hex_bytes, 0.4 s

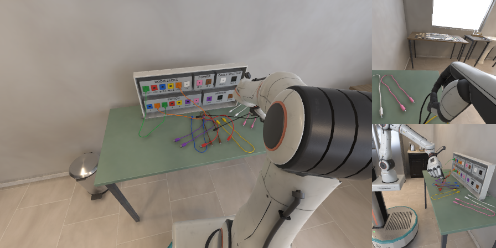R 383 531 606, 8 88 46, 99 0 -17, 0, tips 25 57 155, 27 74 157, 9 64 89, -14 61 79, -31 59 72. Base. Camera 731, 0 70 72, 100 0 0

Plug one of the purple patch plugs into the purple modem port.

81387980E7FB7FD80CFFF800800800800800800800800800800800800800800800800800800
